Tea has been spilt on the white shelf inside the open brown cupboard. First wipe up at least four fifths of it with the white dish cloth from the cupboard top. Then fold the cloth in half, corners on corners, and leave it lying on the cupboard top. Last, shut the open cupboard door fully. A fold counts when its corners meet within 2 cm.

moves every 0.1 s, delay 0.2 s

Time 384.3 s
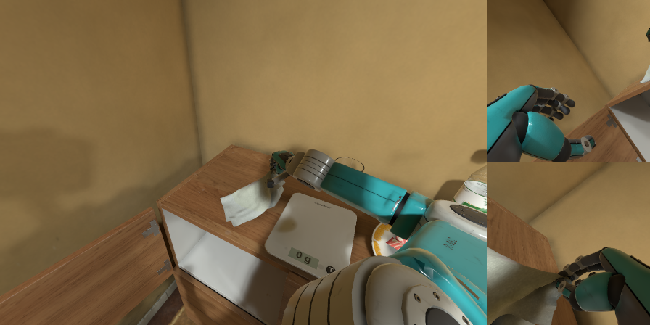C533 R520579359486589543473455585000t510530580i513539582m503540582r492535581l482536572e564555287 L442594253525550583518582445034t510491582i514447583m502447583r492446580l482445572e445573168 E440533

L510495509499510506500
hold
hold
hold
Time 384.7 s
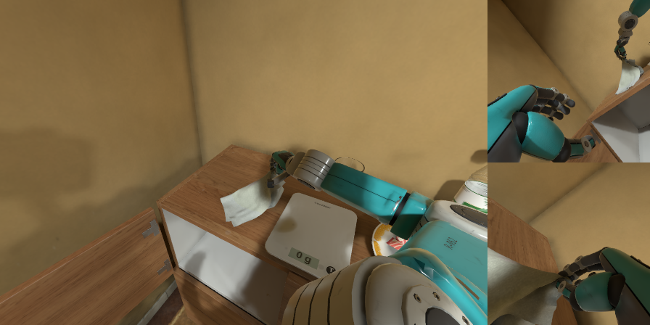C533 R520579359486589543473455585000t510530580i513539582m503540582r492535581l482536572e564555287 L448592260534556576496581442034t510491582i514447583m502447583r492446580l482445572e439570174 E440533

L500499499
R499498499
R494491498501500501500e497505502
R489484498502500501500e494507505
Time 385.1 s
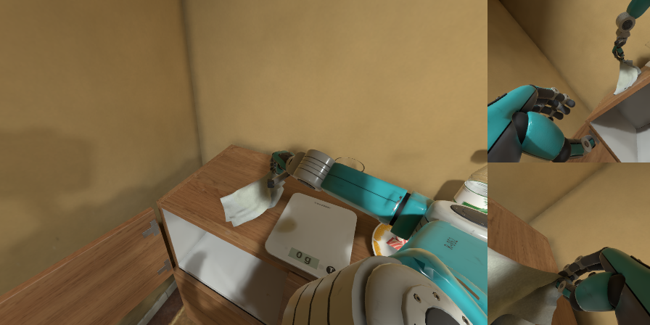C533 R520579359486589543473455585000t510530580i513539582m503540582r492535581l482536572e564555287 L448592260535556575496581442034t510491582i514447583m502447583r492446580l482445572e439570175 E440533

R486481498e492507508
R486480498502500500500e492505509
R486480498e492501510
R487481498502500501500
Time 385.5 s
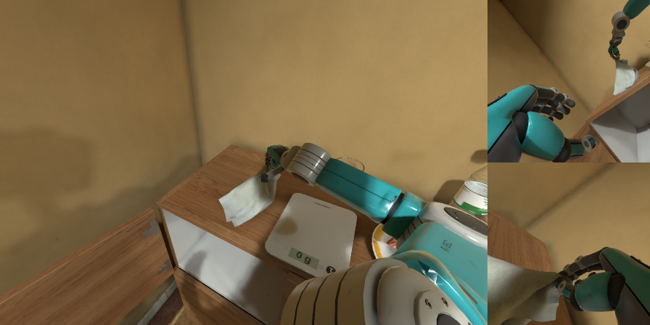C533 R516574359486589544474454584000t510531580i513539582m503540582r492535581l482536572e562557288 L448592260535556575496581442034t510491582i514447583m502447583r492446580l482445572e438570175 E440533

R492487498
hold
hold
hold
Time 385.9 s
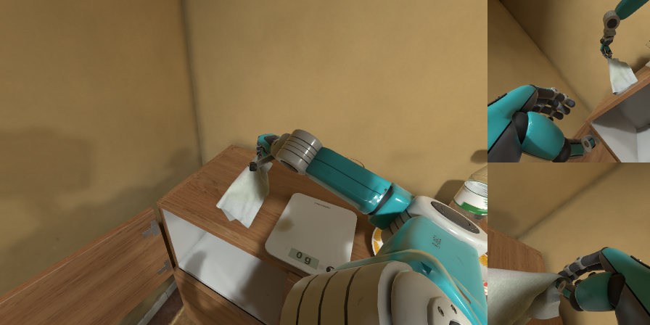C533 R511567359485587546474451583000t510531580i513539582m503540582r492535581l482536572e560557291 L448592260535556575496581442034t510491582i514447583m502447583r492446580l482445572e439570175 E440533

hold
hold
hold
R500499499
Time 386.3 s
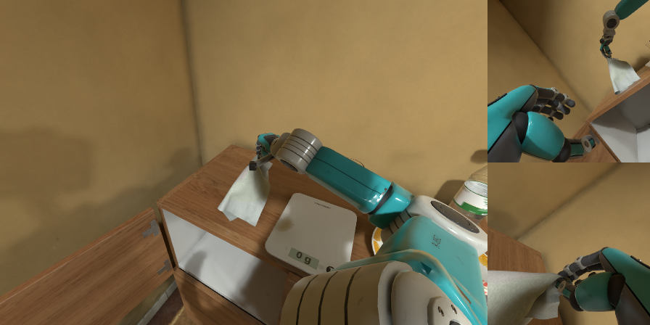C533 R511567359485587546474451583000t510531580i513539582m503540582r492535581l482536572e560557291 L448592260535556575496581442034t510491582i514447583m502447583r492446580l482445572e439570175 E440533

hold
hold
hold
hold
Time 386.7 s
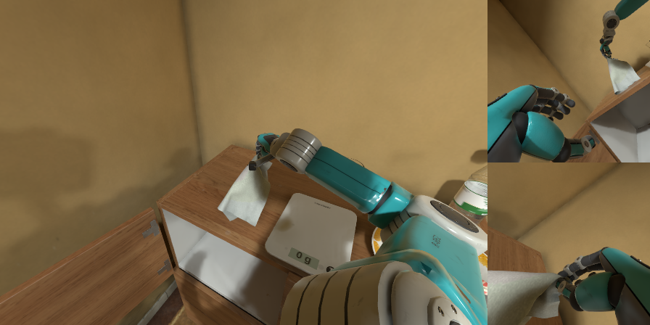C533 R511567359485587546474451583000t510531580i513539582m503540582r492535581l482536572e560557291 L448592260535556575496581442034t510491582i514447583m502447583r492446580l482445572e439570175 E440533

hold
R502500498499507500500
R504501497498514500500
R505501496498517500500
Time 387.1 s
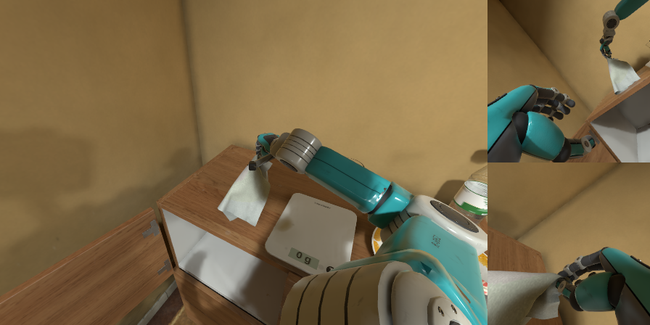C533 R511567359485587546474451583000t510531580i513539582m503540582r492535581l482536572e560557291 L448592260535556575496581442034t510491582i514447583m502447583r492446580l482445572e439570175 E440533

R506501496498517500500
R506501497498517500500
R505500497499517500500
R505500497499517500500
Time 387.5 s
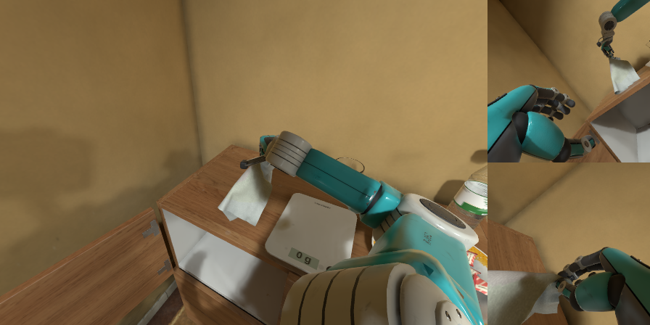C533 R513568358495589546493454589000t510531580i513539582m503540582r492535581l482536572e558558293 L448592260535556575496581442034t510491582i514447583m502447583r492446580l482445572e439570175 E440533

R505501497498517499500e494490511
R506501497498517499500
R505501497498516500500
R503500497499510500500
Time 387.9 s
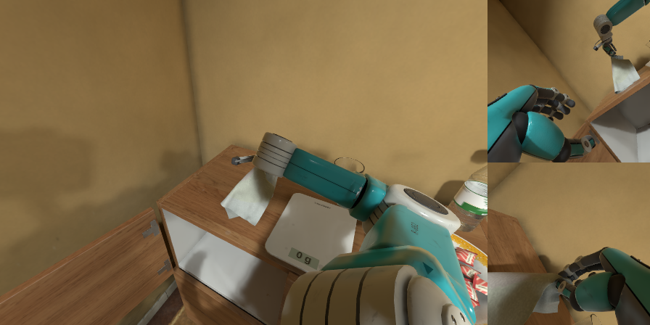C533 R515569357507590543515456589000t510531579i513539582m503540582r492535581l482536572e555556297 L448592260535556575496581442034t510491582i514447583m502447583r492446580l482445572e439570174 E440533

hold
hold
hold
hold
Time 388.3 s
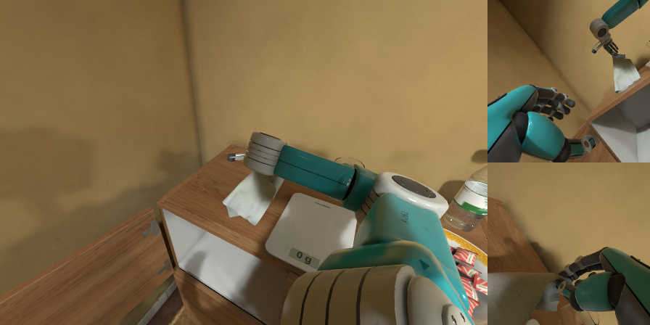C533 R517569356514590540529457586000t510531579i513539582m503540582r492535581l482536572e553553300 L448591260535556575496581442034t510491582i514447583m502447583r492446580l482445572e439569174 E440533

hold
Re497504501
R501499499e495513499
Re492519498
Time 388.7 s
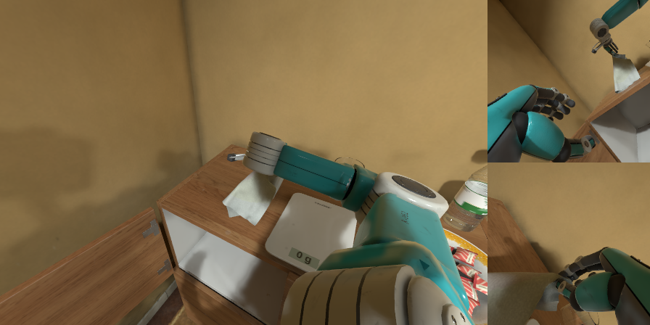C533 R517569356514591540529457586000t510531579i513539582m503540582r492535581l482536572e553553300 L448591260535556575496581442034t510491582i514447583m502447583r492446580l482445572e439570174 E440533

Re490521498
Re487523498
Re485524497
Re482524496
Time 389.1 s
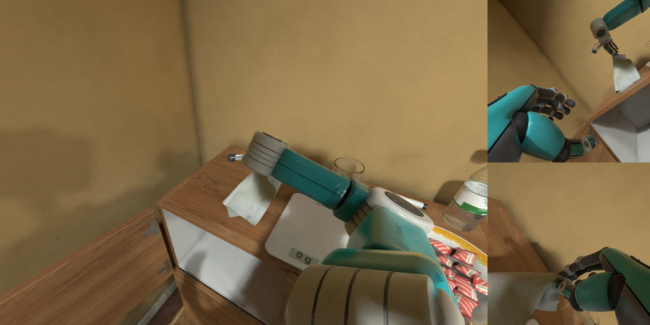C533 R517569357514591540529458586000t510531579i513539582m503540582r492535581l482536572e550561299 L448592260535556575496581442034t510491582i514447583m502447583r492446580l482445572e439570174 E440533

Re480523496
Re478522496
Re475521495
Re473519495
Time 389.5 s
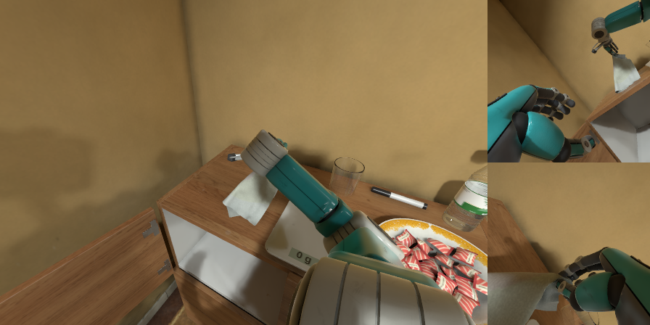C533 R517569357514591540528458586000t510531579i513539582m503540582r492535581l482536572e543571297 L448591260535556575496581442034t510491582i514447583m502447583r492446580l482445572e439570174 E440533

Re471516495
Re469514494
Re468512494
Re467509495
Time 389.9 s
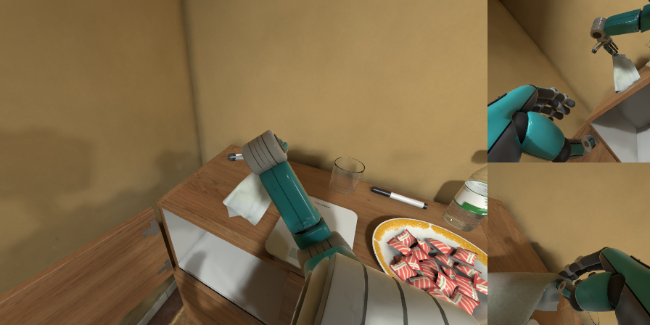C533 R517569357514591540528458586000t510531579i513539582m503540582r492535581l482536572e532579294 L448591260535556575496581442034t510491582i514447583m502447583r492446580l482445572e439569174 E440533

R501500499500501501500e466506495
R500499498503507504500e470503495
R500499498506515509500
R500499498508520512500
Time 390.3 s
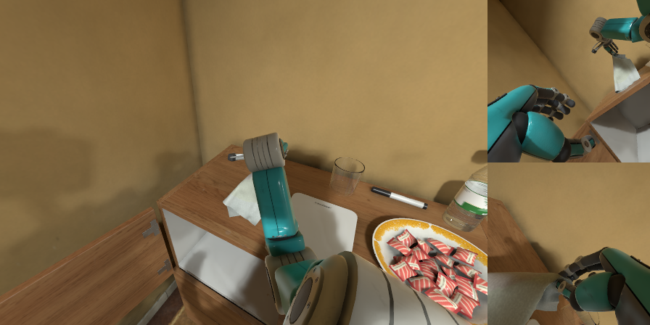C533 R517569357513591540529458586000t510531579i513539582m503540582r492535581l482536572e519583292 L448591260535556575496581442034t510491582i514447583m502447583r492446580l482445572e439569174 E440533

R500499498509522513500
R499499498509522513500
R499499498509522513500
R500499498509522513500
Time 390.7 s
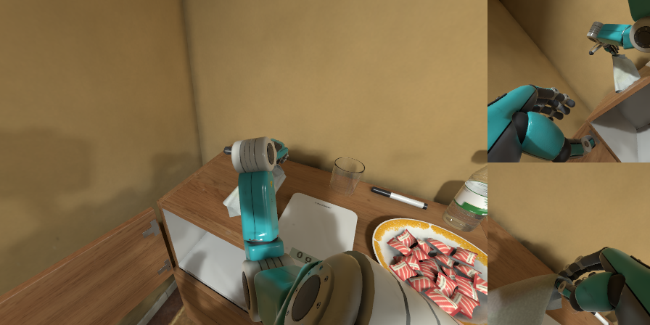C533 R517569356511588546557456570000t509531579i513539582m503540582r492535581l482536572e510584290 L448591260535556575496581442034t510491582i514447583m502447583r492446580l482445572e439570174 E440533

R500499498509522514500
R499499498509522514500m500497499
R499498498509522513500
R500499498509521513500
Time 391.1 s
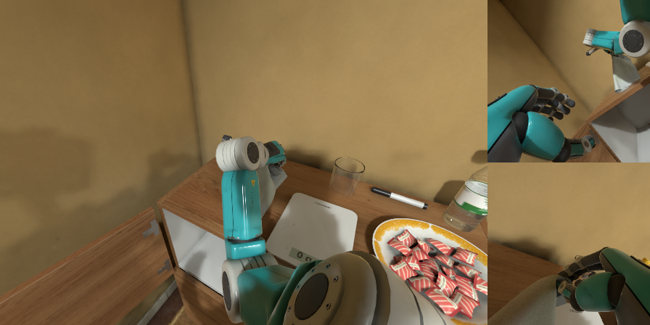C533 R516569356510583554583463541000t509531579i513539582m503540582r492535581l482536572e503582290 L448591260535556575496581442034t510491582i514447583m502447583r492446580l482445572e439570174 E440533

R500499498509521513500
R499499498509522513500
R499499498508522513500
R500499499506515509500
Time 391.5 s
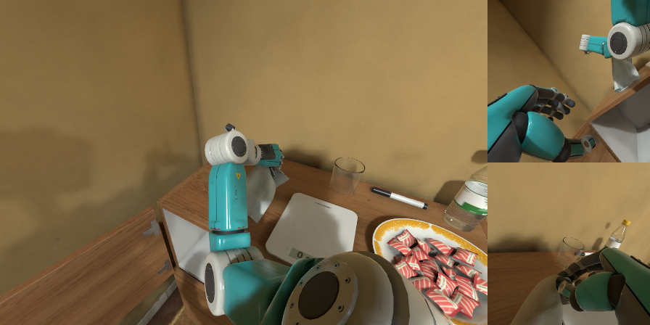C533 R516568356513578562597477508000t509531579i513539582m503540582r492535581l482536572e497578291 L448591260535556575496581442034t510491582i514447583m502447583r492446580l482445572e439570174 E440533

R501499499503506504500
hold
hold
R500500499500500500500
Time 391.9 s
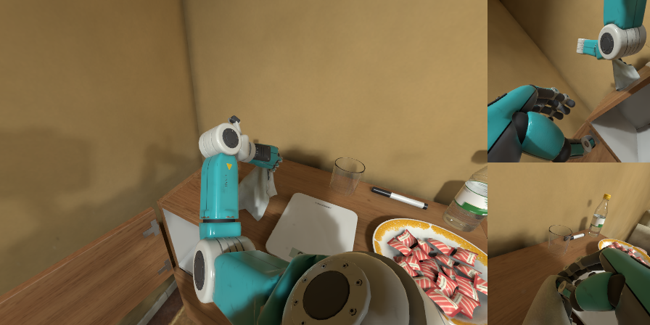C533 R516568356517574565598490485000t509531579i513539582m503540582r492535581l482536572e494575292 L448591260535556575496581442034t510491582i514447583m502447583r492446580l482445572e439570174 E440533

hold
R501499499
hold
hold
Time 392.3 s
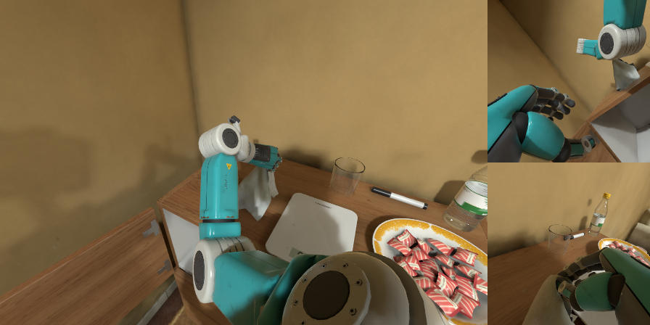C533 R515568356517574565598490485000t509531579i513539582m503540582r492535581l482536572e494575292 L448591260535556575496581442034t510491582i514447583m502447583r492446580l482445572e439570174 E440533

hold
R490486497500499503500
R479473496499499505500
R474468495499498505500
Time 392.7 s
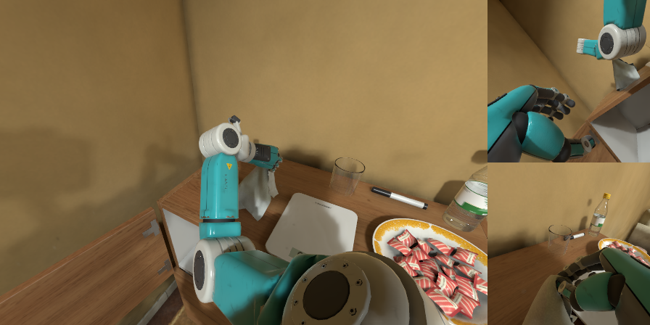C533 R515568356517574565598490485000t509531579i513539582m503540582r492535581l482536572e494575293 L448591260535556575496581442034t510491582i514447583m502447583r492446580l482445572e439570174 E440533

R472470495499498505500
R468475494499497505500
R463480494499496505500
R457487493499495505500
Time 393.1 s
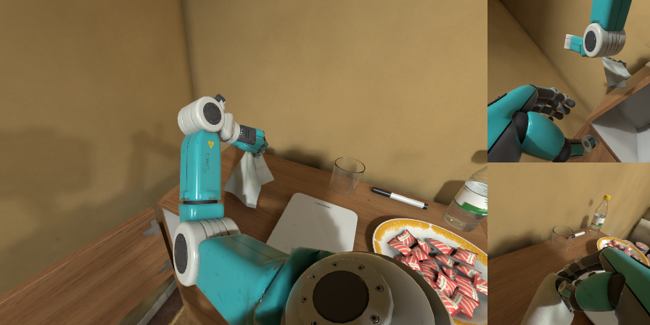C533 R505556355510576564599497488000t509531579i513539582m503540582r492535581l482536572e487566295 L448591260535556575496581442034t510491582i514447583m502447583r492446580l482445572e439570174 E440533

R452493492499495505500
R449497492499495505500
R448498492498494506500
R448498492498494506500
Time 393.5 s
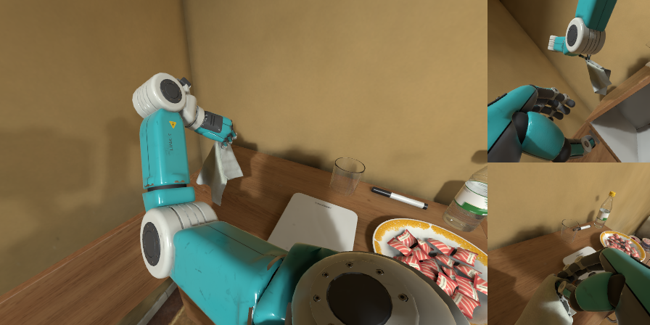C533 R486551352501578563600504494000t509531579i513539582m503540582r492535581l482536572e480557292 L448591259535556575496581442034t510491582i514447583m502447583r492446580l482445572e439570174 E440533

R452498492499494505500
R471499494
R491499497
hold
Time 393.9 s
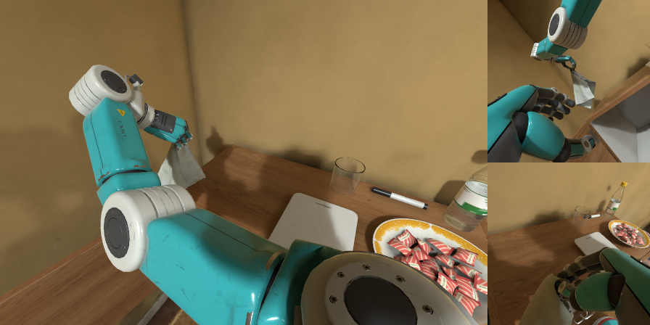C533 R464550350490579561599511502000t509531579i513539582m503540582r492535581l482536572e475546289 L448591259535556575496581442034t510491582i514447583m502447583r492446580l482445572e439570174 E440533

hold
hold
hold
R503500499
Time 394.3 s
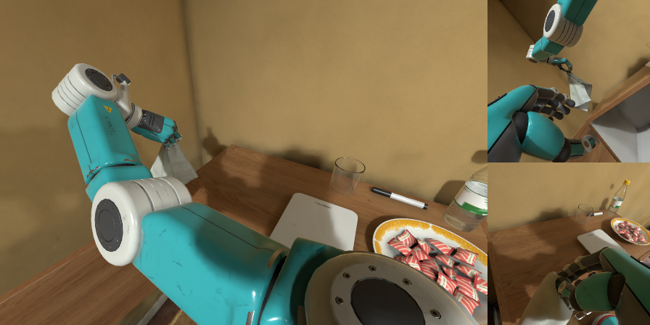C533 R461550349489579561599512503000t509531579i513539582m503540582r492535581l482536572e474544289 L448591259535556575496581442034t510491582i514447583m502447583r492446580l482445572e439570174 E440533

R504500499
hold
hold
hold
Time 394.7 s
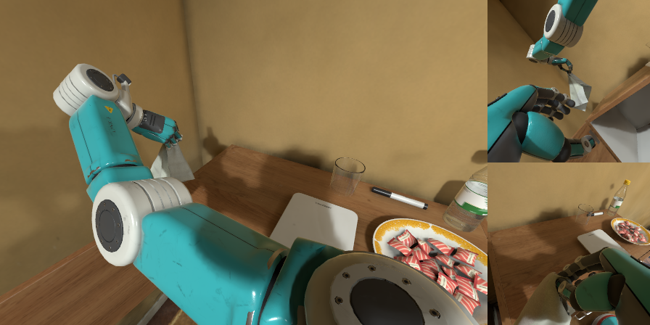C533 R461550349488579561599512503000t509531579i513539582m503540582r492535581l482536572e474545289 L448591259535556575496581442034t510491582i514447583m502447583r492446580l482445572e439570174 E440533

hold
hold
hold
hold
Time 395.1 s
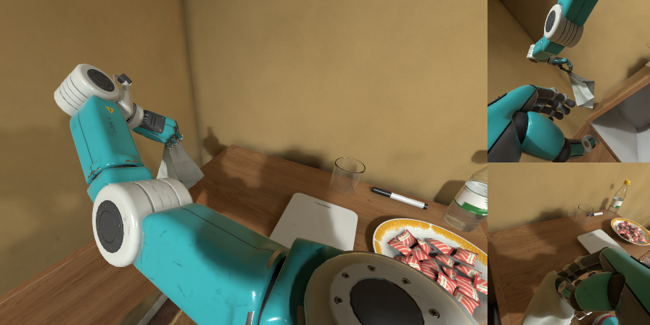C533 R461550349489579561599512503000t509531579i513539582m503540582r492535581l482536572e474545289 L448591259535556575496581442034t510491582i514447583m502447583r492446580l482445572e439570174 E440533

hold
hold
hold
hold
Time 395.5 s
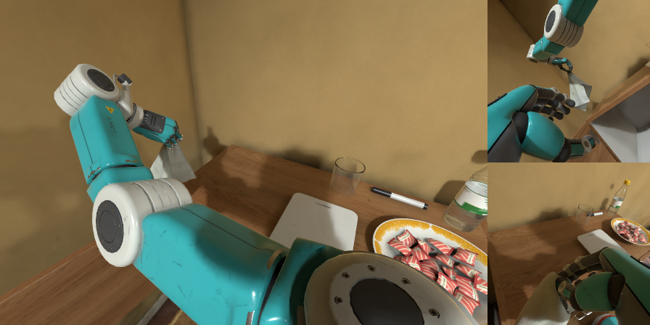C533 R461550349489579561599512503000t509531579i513539582m503540582r492535581l482536572e474545289 L448591259535556575496581442034t510491582i514447583m502447583r492446580l482445572e439570174 E440533

hold
hold
hold
hold
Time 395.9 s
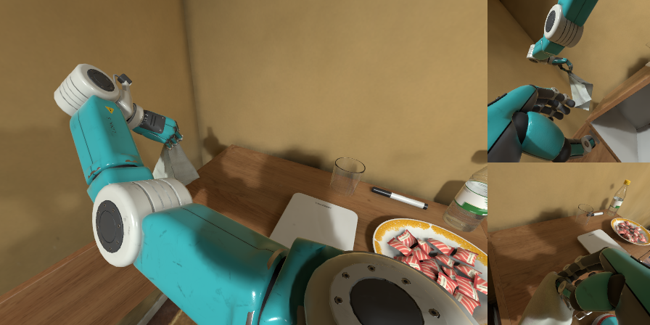C533 R461550349489579561599512503000t509531579i513539582m503540582r492535581l482536572e474545289 L448591259535556575496581442034t510491582i514447583m502447583r492446580l482445572e439570174 E440533

hold
hold
hold
hold
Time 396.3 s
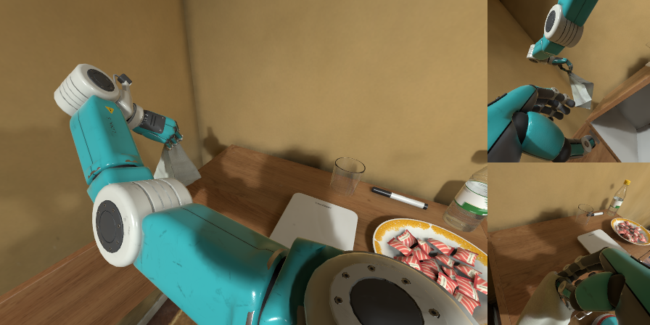C533 R461550349489579561599512503000t509531579i513539582m503540582r492535581l482536572e474545289 L448591259535556575496581442034t510491582i514447583m502447583r492446580l482445572e439570174 E440533

hold
hold
hold
hold
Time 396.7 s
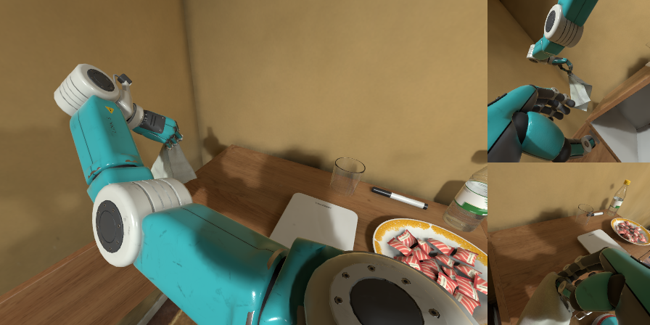C533 R461550349489579561599512503000t509531579i513539582m503540582r492535581l482536572e474545289 L448591259535556575496581442034t510491582i514447583m502447583r492446580l482445572e439570174 E440533

hold
hold
hold
hold
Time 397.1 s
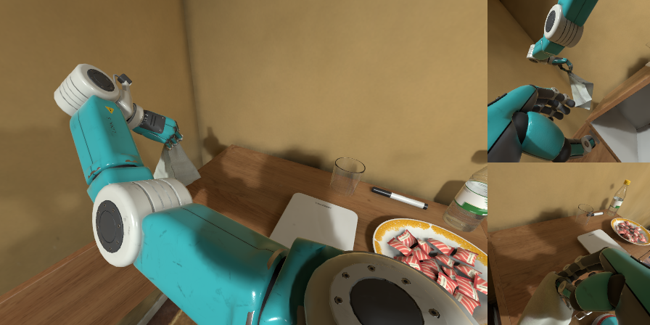C533 R461550349489579561599512503000t509531579i513539582m503540582r492535581l482536572e474545289 L448591259535556575496581442034t510491582i514447583m502447583r492446580l482445572e439570174 E440533

hold
hold
hold
hold
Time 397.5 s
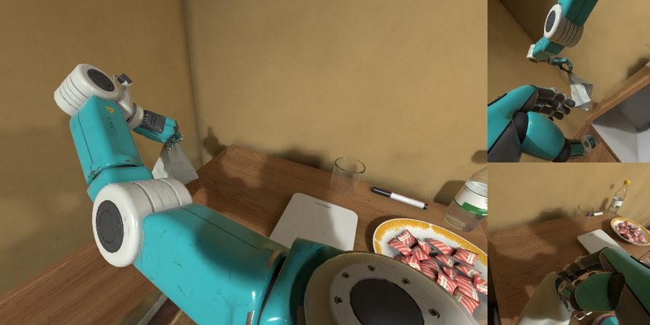C533 R461550349489579561599512503000t509531579i513539582m503540582r492535581l482536572e474545289 L448591259535556575496581442034t510491582i514447583m502447583r492446580l482445572e439570174 E440533

hold
hold
hold
hold
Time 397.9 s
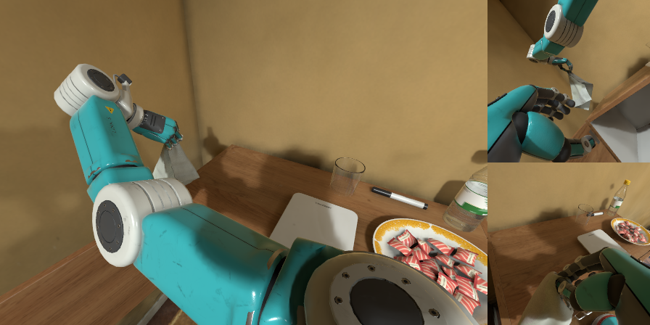C533 R461550349489579561599512503000t509531579i513539582m503540582r492535581l482536572e474545289 L448591259535556575496581442034t510491582i514447583m502447583r492446580l482445572e439570174 E440533

hold
hold
hold
hold
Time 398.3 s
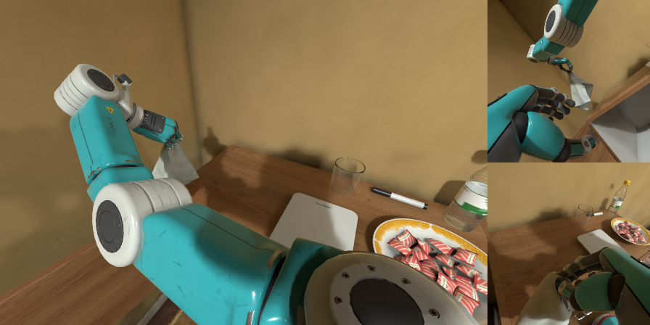C533 R461550349489579561599512503000t509531579i513539582m503540582r492535581l482536572e474545289 L448591259535556575496581442034t510491582i514447583m502447583r492446580l482445572e439570174 E440533

hold
hold
hold
hold
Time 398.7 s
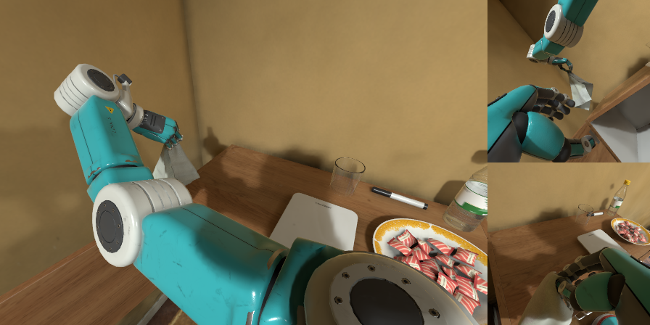C533 R461550349489579561599512503000t509531579i513539582m503540582r492535581l482536572e474545289 L448591259535556575496581442034t510491582i514447583m502447583r492446580l482445572e439570174 E440533

hold
hold
hold
hold
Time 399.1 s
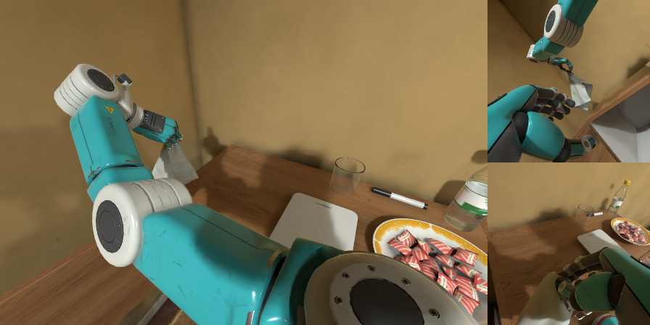C533 R461550349489579561599512503000t509531579i513539582m503540582r492535581l482536572e474545289 L448591259535556575496581442034t510491582i514447583m502447583r492446580l482445572e439570174 E440533

hold
hold
hold
hold
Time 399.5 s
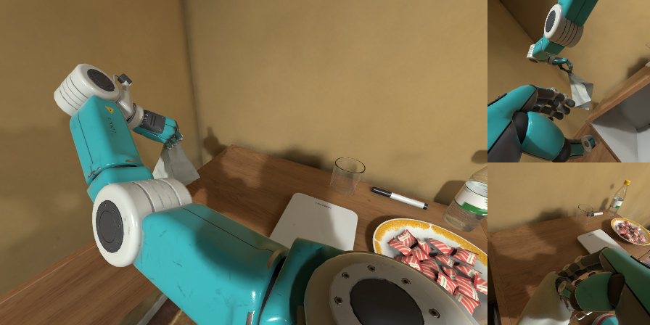C533 R461550349489579561599512503000t509531579i513539582m503540582r492535581l482536572e474545289 L448591259535556575496581442034t510491582i514447583m502447583r492446580l482445572e439570174 E440533

hold
hold
hold
hold
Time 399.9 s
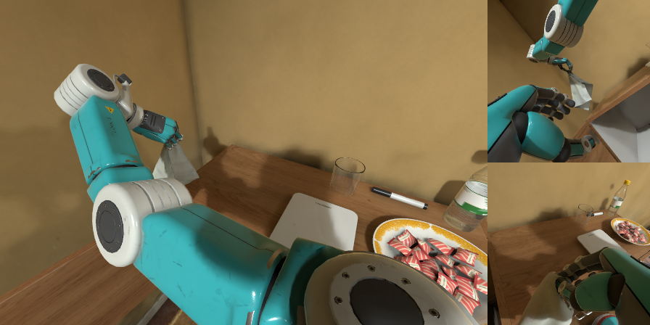C533 R461550349489579561599512503000t509531579i513539582m503540582r492535581l482536572e474545289 L448591259535556575496581442034t510491582i514447583m502447583r492446580l482445572e439570174 E440533

hold
hold
hold
hold
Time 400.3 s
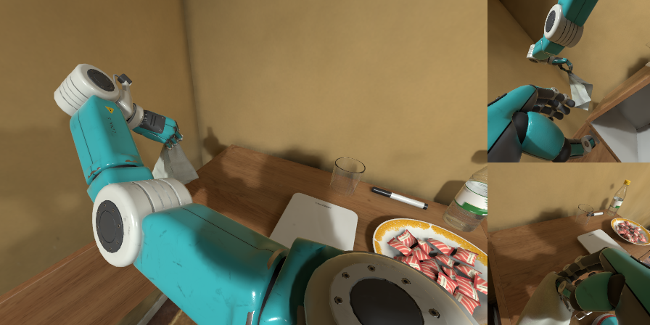C533 R461550349489579561599512503000t509531579i513539582m503540582r492535581l482536572e474545289 L448591259535556575496581442034t510491582i514447583m502447583r492446580l482445572e439570174 E440533

hold
hold
hold
hold
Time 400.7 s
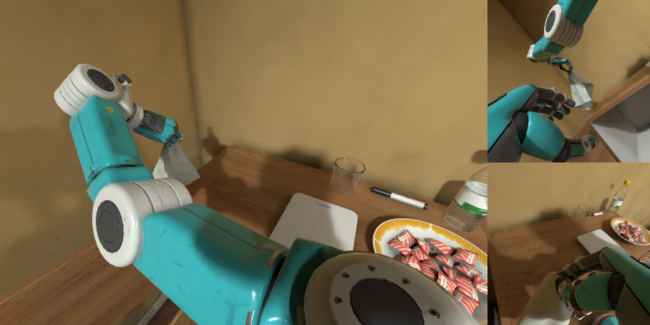C533 R461550349489579561599512503000t509531579i513539582m503540582r492535581l482536572e474545289 L448591259535556575496581442034t510491582i514447583m502447583r492446580l482445572e439570174 E440533

hold
hold
hold
hold
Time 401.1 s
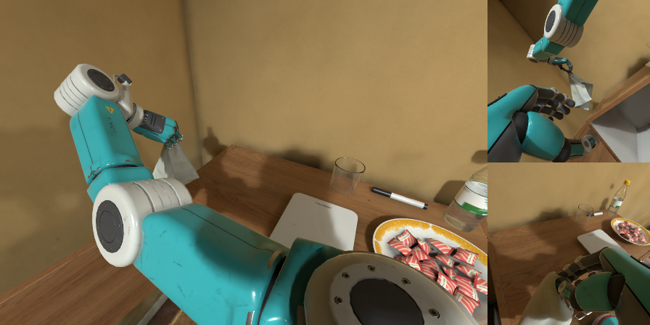C533 R461550349489579561599512503000t509531579i513539582m503540582r492535581l482536572e474545289 L448591259535556575496581442034t510491582i514447583m502447583r492446580l482445572e439570174 E440533

hold
hold
hold
hold
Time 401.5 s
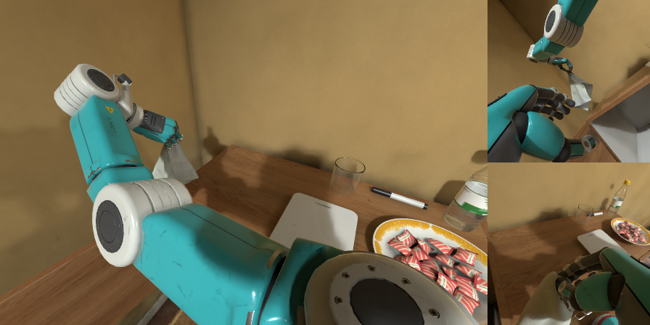C533 R461550349489579561599512503000t509531579i513539582m503540582r492535581l482536572e474545289 L448591259535556575496581442034t510491582i514447583m502447583r492446580l482445572e439570174 E440533

hold
hold
hold
hold
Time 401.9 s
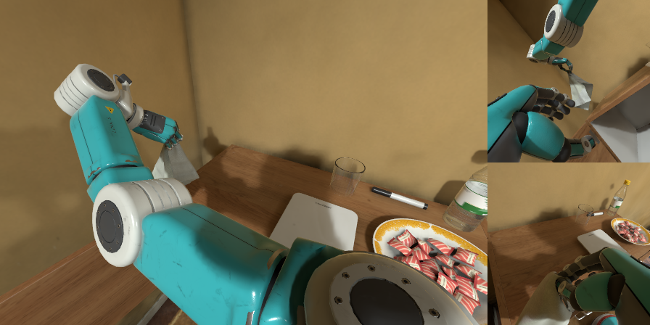C533 R461550349489579561599512503000t509531579i513539582m503540582r492535581l482536572e474545289 L448591259535556575496581442034t510491582i514447583m502447583r492446580l482445572e439570174 E440533

hold
hold
hold
hold
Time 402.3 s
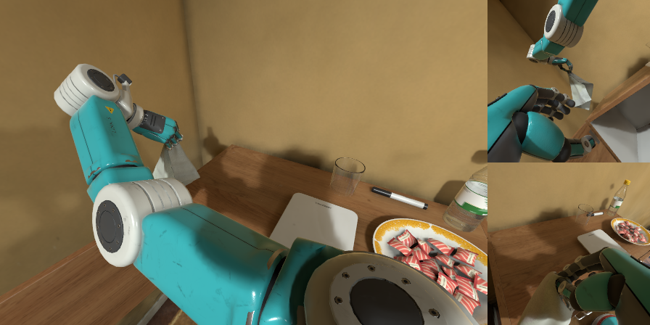C533 R461550349489579561599512503000t509531579i513539582m503540582r492535581l482536572e474545289 L448591259535556575496581442034t510491582i514447583m502447583r492446580l482445572e439570174 E440533

hold
hold
hold
hold
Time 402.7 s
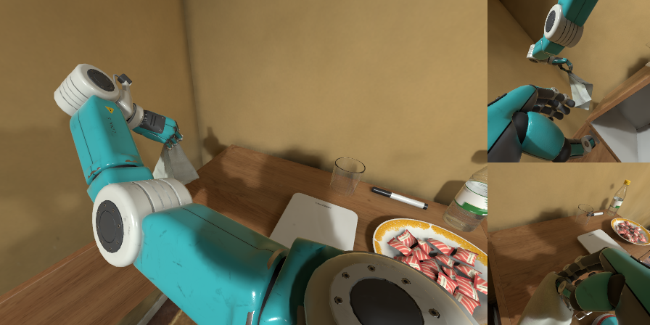C533 R461550349489579561599512503000t509531579i513539582m503540582r492535581l482536572e474545289 L448591259535556575496581442034t510491582i514447583m502447583r492446580l482445572e439570174 E440533

hold
R503501489500506504500
R504503480500513508500
R504503477499515509500
